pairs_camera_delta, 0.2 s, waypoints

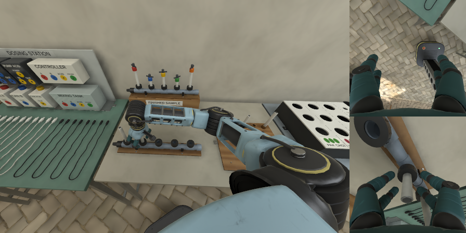R -176 115 600, -17 59 79, -53 62 -58, 48, tips 19 -32 131, 19 32 131, -19 27 130, -19 -28 131. L -462 237 218, 0 68 73, 87 -36 34, 112, tips 19 66 131, 19 -66 131, -19 -66 131, -19 66 131. Base. Head -29 47. Camera 1389, 0 -68 -73

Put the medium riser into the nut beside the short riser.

R: position x=+0 y=+0 z=+0 grip=-1 thumb thumb_x=+0 thumb_y=+0 thumb_z=+0 index index_x=+0 index_y=+0 index_z=+0 middle middle_x=+0 middle_y=+3 middle_z=+0 ring ring_x=+0 ring_y=-3 ring_z=+1 | L: position x=+0 y=+0 z=+0 rotation rx=+0.0 ry=-0.1 rz=+0.1 | base forward=+0 left=+0 turn_left=+0.0 | head pan=+0.1 tilt=+0.0
